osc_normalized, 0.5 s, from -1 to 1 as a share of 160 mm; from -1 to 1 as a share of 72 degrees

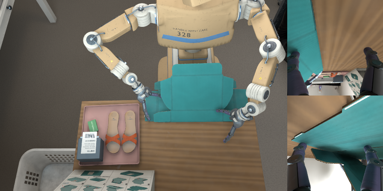R 453 -223 755, 45 55 -70, -78 63 0, 126, tips 0 -74 146, 0 76 146. L 577 111 794, 9 -50 -86, 99 15 2, 126, tips 0 75 146, 0 -88 139. Base. Camera 1022 -126 2155, -42 -11 -90, -2 99 -11

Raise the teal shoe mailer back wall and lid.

[-0.001, 0.002, 0.002, 0.000, 0.000, 0.000, -0.88, 0.000, -0.001, -0.007, 0.000, -0.007, 0.003, -0.074, 0.002, -0.077, 0.003, 0.000, -0.002, -0.98, 0.000, 0.000, 0.000, 0.000, 0.076, 0.031, 0.000, 0.000, 0.000]
